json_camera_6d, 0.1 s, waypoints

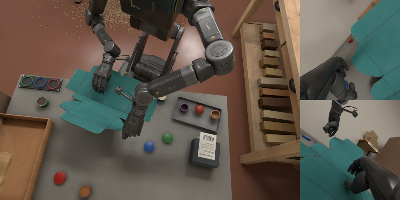R -243 -52 1072, -21 90 39, -15 36 -92, 26, tips 15 30 123, 21 71 125, 4 71 125, -12 72 122, -27 74 109. L -87 129 925, -3 35 94, 41 -85 33, 25, tips 16 -19 106, 17 -74 107, 6 -44 75, -10 -40 66, -21 -39 60. Base. Camera 1009, 4 -38 -92
{"right": {"position": [-0.243, -0.052, 1.072], "rotation": [0.967, 0.248, -0.057, -0.148, 0.363, -0.920], "gripper": 0.026, "thumb": [0.015, 0.030, 0.123], "index": [0.021, 0.071, 0.125], "middle": [0.004, 0.071, 0.125], "ring": [-0.012, 0.072, 0.122], "little": [-0.027, 0.074, 0.109]}, "left": {"position": [-0.087, 0.129, 0.925], "rotation": [-0.910, -0.398, 0.118, 0.414, -0.848, 0.332], "gripper": 0.025, "thumb": [0.016, -0.019, 0.106], "index": [0.017, -0.074, 0.107], "middle": [0.006, -0.044, 0.075], "ring": [-0.010, -0.040, 0.066], "little": [-0.021, -0.039, 0.060]}, "base": [0.000, 0.000, 0.000]}

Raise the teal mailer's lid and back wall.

{"right": {"position": [-0.244, -0.050, 1.085], "rotation": [0.967, 0.249, -0.052, -0.148, 0.384, -0.912], "gripper": 0.065, "thumb": [0.014, -0.009, 0.123], "index": [0.021, 0.071, 0.125], "middle": [0.004, 0.071, 0.125], "ring": [-0.012, 0.072, 0.122], "little": [-0.027, 0.073, 0.109]}, "left": {"position": [-0.082, 0.128, 0.936], "rotation": [-0.910, -0.397, 0.119, 0.414, -0.848, 0.332], "gripper": 0.024, "thumb": [0.016, -0.019, 0.106], "index": [0.017, -0.074, 0.107], "middle": [0.006, -0.044, 0.074], "ring": [-0.010, -0.040, 0.066], "little": [-0.021, -0.039, 0.060]}, "base": [0.000, 0.000, 0.000]}
